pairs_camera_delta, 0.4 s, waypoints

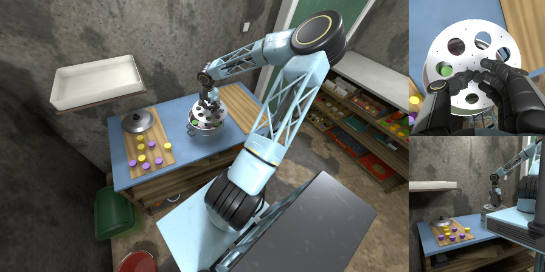R 36 -191 1041, 7 43 90, 100 -4 -6, 15, tips 0 -18 175, 30 15 177, 0 20 178, -30 15 177. Camera 926, 0 -60 -80

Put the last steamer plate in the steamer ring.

position x=-26 y=+27 z=-17 rotation rx=-4.1 ry=+0.5 rz=-2.0 grip=-14 thumb thumb_x=+0 thumb_y=+4 thumb_z=-1 index index_x=+0 index_y=+0 index_z=+0 middle middle_x=+0 middle_y=-7 middle_z=-2 ring ring_x=+0 ring_y=+0 ring_z=+0
